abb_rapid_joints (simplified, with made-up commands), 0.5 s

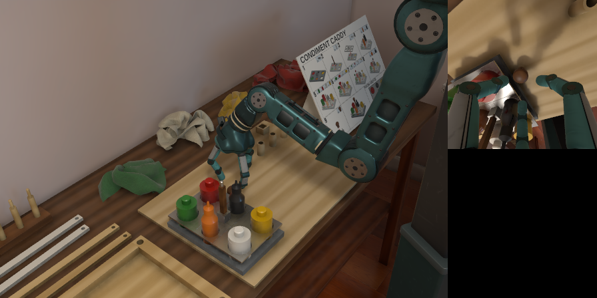R joints -34 8 107 20 -80 158, 378 257 90, -6 4 -100, -50 -86 -1, 55, tips 0 -36 152, 31 18 152, -31 18 152. Torso joints 738. Base. Camera -532 614 887, 76 -28 -59, -37 -93 -5
MoveAbsJ [-33.9,7.9,107.4,20.0,-79.6,158.4], v10, fine, tool0;
g_MoveTo 55.3;
Set_thumb [0.0,-36.0,152.1];
Set_index [31.4,18.1,152.4];
Set_middle [-30.9,17.8,152.1];
Set_torso [738.2];
Set_base [0.0,0.0,0.0];

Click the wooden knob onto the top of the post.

MoveAbsJ [-32.8,7.4,103.3,21.9,-74.2,158.3], v40, fine, tool0;
Set_index [31.0,17.2,152.3];
Set_middle [-31.1,17.9,152.0];
Set_base [-0.2,0.0,0.0];
